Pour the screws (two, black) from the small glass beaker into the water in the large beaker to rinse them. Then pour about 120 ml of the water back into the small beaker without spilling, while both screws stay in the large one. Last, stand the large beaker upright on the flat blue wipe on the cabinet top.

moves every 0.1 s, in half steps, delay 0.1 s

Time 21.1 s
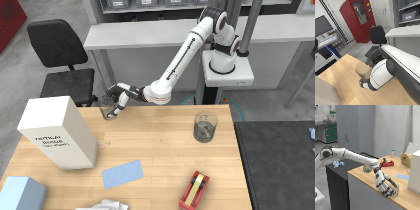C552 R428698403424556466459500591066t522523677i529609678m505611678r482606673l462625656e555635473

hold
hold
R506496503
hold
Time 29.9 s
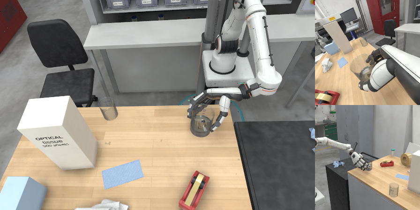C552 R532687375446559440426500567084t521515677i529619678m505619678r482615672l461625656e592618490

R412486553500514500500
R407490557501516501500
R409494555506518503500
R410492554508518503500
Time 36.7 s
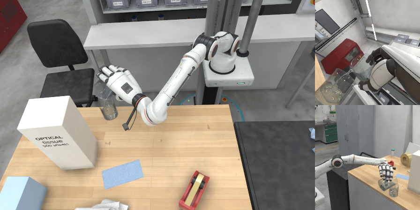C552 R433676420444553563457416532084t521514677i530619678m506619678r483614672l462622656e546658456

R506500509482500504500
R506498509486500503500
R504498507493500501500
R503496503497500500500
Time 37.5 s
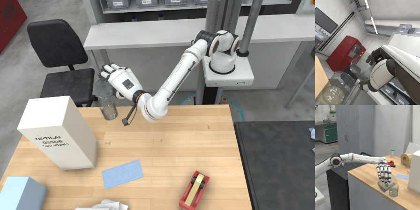C552 R433677421443558557459419541084t521514677i530619678m506619678r483614672l462622656e547655458

hold
R506496503
R507496504
hold
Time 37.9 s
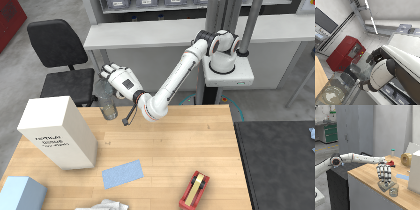C552 R433677421443558557459419541084t521514677i530619678m506619678r483614672l462622656e547655458

hold
hold
hold
hold
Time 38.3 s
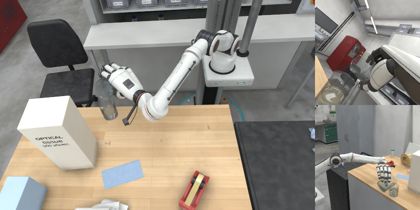C552 R433677421443558557459419541084t521514677i530619678m506619678r483614672l462622656e548654458

hold
hold
R504496504496500501500
R504498507490500504500
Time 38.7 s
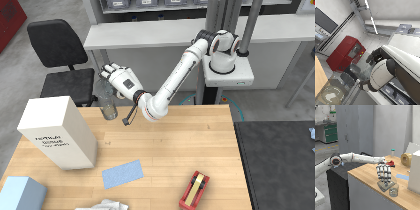C552 R433677421442559557459419542084t521514677i530619678m506619678r483614672l462622656e548654458

R504498510483500505500
R507500513477500505500
R508502517472500508500
R508504520467500510500
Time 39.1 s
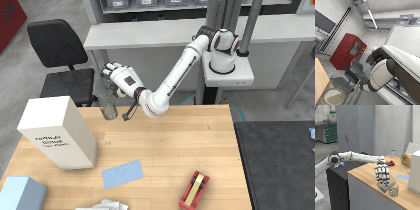C552 R434679423439564546463425555084t521514677i530619678m506619678r483614672l462622656e549649462

R510506524463500508500
R512506527463500508500
R517502523463500508500
R522498514465498507500
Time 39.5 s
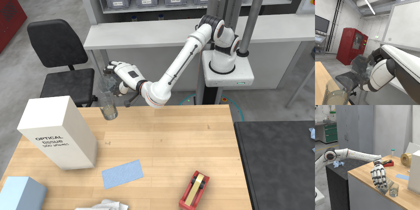C552 R435681426434570527467441574084t521514677i530619678m506619678r483615672l462622656e554639469

R538486493466492508500
R556474471467488507500
R568462450469484505500
R570458437472482502500
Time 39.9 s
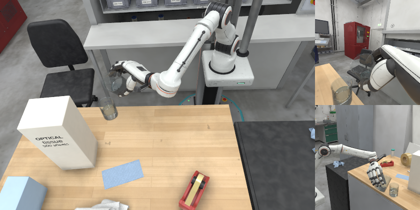C552 R445677419429570503463459583084t521514677i530619678m506619678r483615672l462622656e563629477

R563462427473480501500
R555468421475478500500
R546476416476476498500
R539482411476476498500
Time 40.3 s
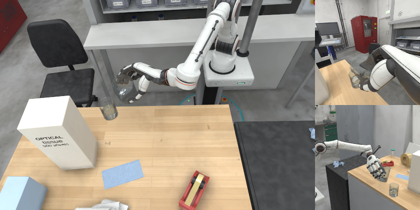C552 R457671401430568479450474583084t520514677i530619678m506619678r483615672l462622656e570625480

R531488403476474498500
R521494401477474497500
R512500401480474497500r500497501
R505504400480472497500
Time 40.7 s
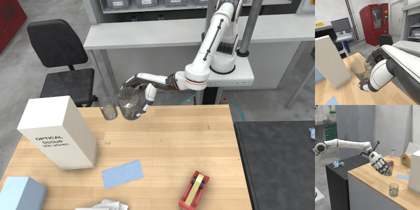C552 R462669381436564458437487577084t520514677i530619678m506619678r483615673l462622656e572626478

R497510400482472496500
R488516402484474496500
R478524406489474497500
R470528406493476499500
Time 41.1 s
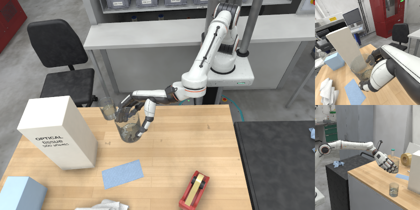C552 R461674354449560438422499563084t520514677i530619678m506619678r482615674l462621656e567633469

R461534412494478500500
R454542416497478500500t503530496
R453548426499480501500
R458552434499484501500
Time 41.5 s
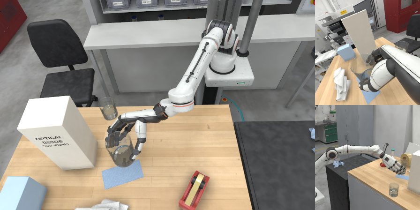C552 R453683335460560430413501550083t521514677i530619678m506619678r482615674l462622656e558648457

R472556457497490503500
R485554479497494503500
R494542494
R499528501
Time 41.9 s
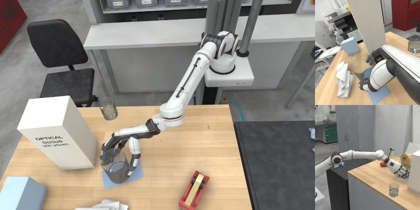C552 R449695328464559427411501545083t521514677i530619678m506619678r482615674l462622656e554656453

R501512504501500501500
R501502504
hold
hold
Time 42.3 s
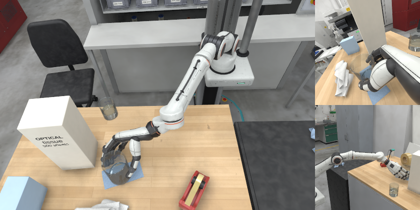C552 R449697328463559428411500545084t521514677i530619678m506619678r482615674l462622656e554657452

R501502501t501523498i500487499m500493499l499504499
Rt500508500i500496500m500498500r500499500l500501500
Rt500499500i500501500m500501500r500501500
R501502504i500501500m500501500r500502500
